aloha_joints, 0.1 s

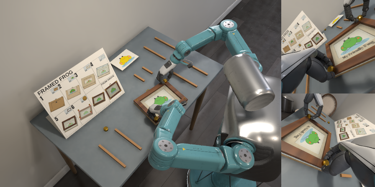R joints 108 67 -99 117 83 -49 10, 516 -230 48, -1 0 -100, 73 68 -1, 17, tips 14 30 124, 24 62 125, 6 62 125. L joints 121 25 -111 123 56 -67 92, 489 36 50, 0 1 -100, -96 30 0, 18, tips 15 -30 124, 24 -63 125, 6 -62 125. Torso joints 188. Base. Camera 320 742 1234, 20 -56 -80, -94 -33 -1
[2.103, 0.437, -1.942, 2.140, 0.974, -1.164, 1.598, 0.18, 0.015, -0.030, 0.124, 0.024, -0.063, 0.125, 0.006, -0.062, 0.125, 1.881, 1.161, -1.722, 2.038, 1.456, -0.847, 0.169, 0.18, 0.014, 0.030, 0.124, 0.024, 0.062, 0.125, 0.006, 0.062, 0.125, 0.188, 0.000, 0.000, 0.000]

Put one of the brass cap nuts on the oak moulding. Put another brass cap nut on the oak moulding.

[2.118, 0.532, -1.982, 2.111, 1.046, -0.877, 1.183, 0.03, 0.015, -0.037, 0.122, 0.023, -0.059, 0.124, 0.006, -0.060, 0.124, 1.883, 1.143, -1.730, 2.158, 1.114, -0.976, 0.770, 0.03, 0.017, 0.035, 0.123, 0.023, 0.061, 0.125, 0.006, 0.061, 0.124, 0.189, 0.000, 0.000, 0.000]
